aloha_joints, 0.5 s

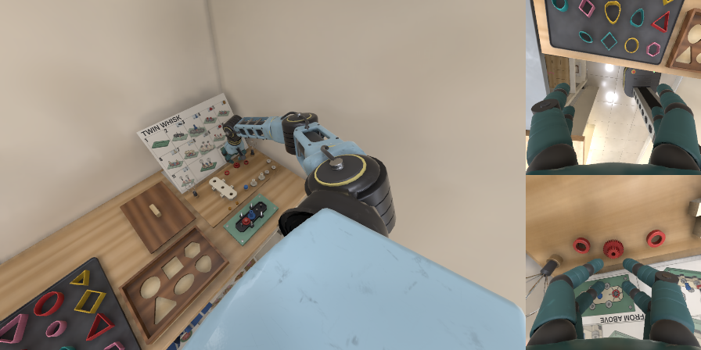R joints 57 55 -75 53 -105 54 114, 561 -511 61, 25 -11 -96, 40 92 -1, 25, tips 19 -20 131, 19 20 131, -19 20 131, -19 -20 131. L joints -45 80 54 132 90 -101 125, 327 363 288, 0 0 -100, 0 -100 0, 112, tips 19 66 131, 19 -66 131, -19 -66 131, -19 66 131. Torso joints 874. Base. Head -56 51. Camera 96 -64 689, 35 -53 -77, -83 -56 0
[-0.787, 1.392, 0.938, 2.311, 1.575, -1.760, 2.175, 1.00, 0.019, 0.066, 0.131, 0.019, -0.066, 0.131, -0.019, -0.066, 0.131, -0.019, 0.066, 0.131, 0.987, 0.951, -1.308, 0.919, -1.830, 0.941, 1.994, 0.22, 0.019, -0.020, 0.131, 0.019, 0.020, 0.131, -0.019, 0.020, 0.131, -0.019, -0.020, 0.131, 0.874, 0.000, 0.000, 0.000, -0.982, 0.882]

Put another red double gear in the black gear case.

[-0.787, 1.391, 0.939, 2.312, 1.574, -1.761, 2.175, 1.00, 0.019, 0.066, 0.131, 0.019, -0.066, 0.131, -0.019, -0.066, 0.131, -0.019, 0.066, 0.131, 0.955, 0.891, -1.309, 0.823, -1.823, 0.885, 1.959, 0.23, 0.019, -0.021, 0.131, 0.019, 0.021, 0.131, -0.019, 0.020, 0.131, -0.019, -0.021, 0.131, 0.874, 0.000, 0.000, 0.000, -0.981, 0.881]
